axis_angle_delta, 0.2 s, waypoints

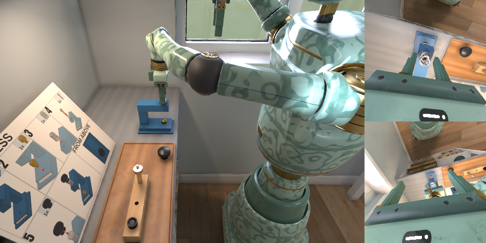R 341 -87 407, 0 0 -100, 0 100 0, 110. L 522 -73 149, 0 0 -100, -8 100 0, 42. Base. Camera 397 641 589, 5 -79 -61, -100 -7 1

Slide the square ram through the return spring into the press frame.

right position: 0.0 0.0 0.0
left position: -0.7 0.0 1.7
base: 0.0 0.0 0.0
